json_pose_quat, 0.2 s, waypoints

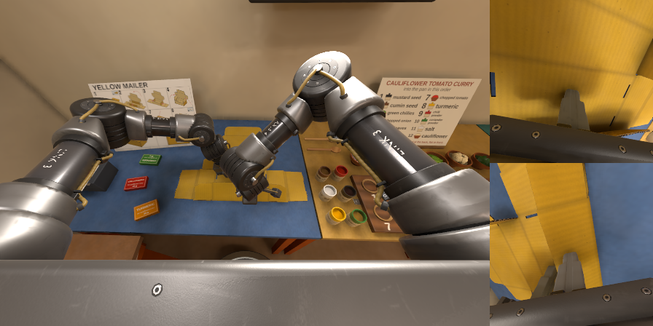R 408 -17 48, 37 -1 -93, -93 2 -37, 0. L 483 31 15, 0 -35 -94, -2 -94 35, 0. Base. Head 0 54. Camera 121 1 627, 58 0 -81, 0 -100 0
{"right": {"position": [0.408, -0.017, 0.048], "rotation": [0.133, -0.686, 0.702, -0.137], "gripper": 0.000}, "left": {"position": [0.483, 0.031, 0.015], "rotation": [0.176, 0.984, -0.011, 0.002], "gripper": 0.000}, "base": [0.000, 0.000, 0.000], "head": [0.001, 0.951]}

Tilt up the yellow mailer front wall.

{"right": {"position": [0.415, -0.018, 0.038], "rotation": [0.132, -0.685, 0.703, -0.137]}, "left": {"position": [0.481, 0.032, 0.006], "rotation": [0.174, 0.985, -0.014, -0.004]}, "head": [0.010, 0.947]}
